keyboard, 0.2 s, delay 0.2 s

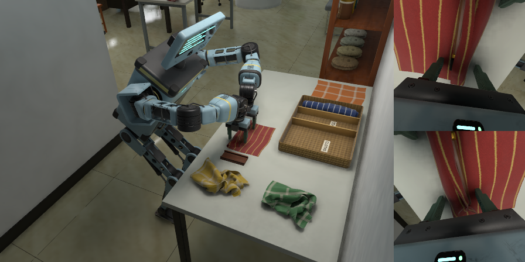R 136 1008 1264, 0 100 0, 88 0 -47, 72. L 193 1008 1374, 0 100 -1, -88 0 47, 72. Base. Camera 1825, -4 60 80, 100 7 0

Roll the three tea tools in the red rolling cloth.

R> a2 w1 x6 L> f1 x6
